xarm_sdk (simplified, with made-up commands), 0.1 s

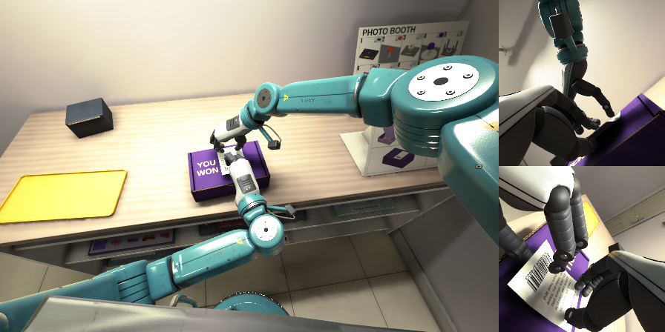R 555 98 87, 23 8 -97, -15 99 4, 30, tips 15 25 124, 21 70 126, 4 69 125. L 477 74 95, 64 39 -66, -58 -30 -75, 16, tips 15 -31 124, 21 -62 125, 4 -62 125. Base. Head 5 54. Camera 153 6 563, 58 5 -81, 8 -100 0
right.set_servo_cartesian([555.1, 97.8, 87.2, 177.5, 14.0, -172.2])
right.set_gripper_position(266)
right.move_thumb(14.7, 24.5, 124.1)
right.move_index(21.2, 69.7, 125.6)
right.move_middle(4.3, 69.5, 125.5)
left.set_servo_cartesian([477.2, 74.0, 95.1, -131.2, 1.8, -60.4])
left.set_gripper_position(141)
left.move_thumb(14.9, -31.3, 124.2)
left.move_index(21.0, -62.0, 125.2)
left.move_middle(4.1, -62.4, 125.3)
base.move(0.0, 0.0, 0.0)
head.move(4.5, 54.3)

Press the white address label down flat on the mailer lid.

right.set_servo_cartesian([535.5, 91.8, 91.9, 178.6, 6.9, -172.0])
right.set_gripper_position(268)
right.move_thumb(15.0, 24.7, 124.1)
right.move_index(21.0, 69.5, 125.2)
right.move_middle(4.3, 69.7, 125.5)
left.set_servo_cartesian([477.2, 74.0, 96.1, -131.1, 1.8, -60.4])
left.set_gripper_position(138)
left.move_thumb(15.9, -31.2, 124.2)
left.move_index(20.9, -61.7, 125.4)
left.move_middle(4.1, -61.7, 125.3)
base.move(-0.1, 0.0, 0.0)
head.move(4.5, 54.4)
